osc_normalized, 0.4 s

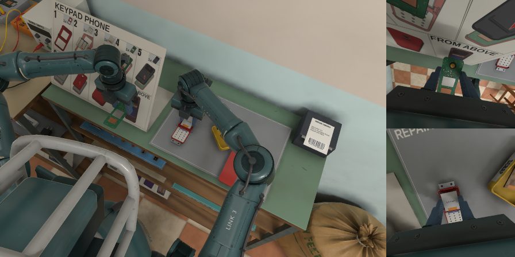R 522 28 26, 1 0 -100, 1 -100 0, 35. L 419 215 104, 0 0 -100, 1 -100 0, 44. Base. Camera 81 -170 826, 46 18 -87, 46 -88 6

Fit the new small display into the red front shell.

[0.002, -0.001, -0.029, 0.000, 0.000, 0.000, 0.47, 0.000, 0.000, 0.000, 0.000, 0.000, 0.000, 0.35, 0.000, 0.000, 0.000]
